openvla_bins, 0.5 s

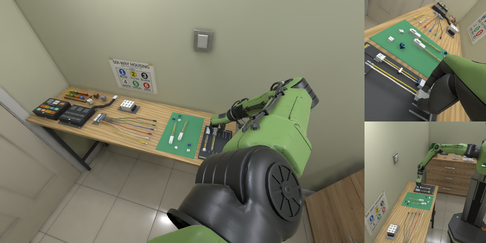R 186 56 862, 0 65 76, -96 -22 19, 5, tips 15 33 124, 16 62 125, 6 45 64, -10 42 56. Head -55 48. Camera 1520, 0 -67 -74

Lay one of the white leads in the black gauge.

128 132 134 128 128 128 0 129 128 128 128 128 128 128 129 127 128 129 127 128 128
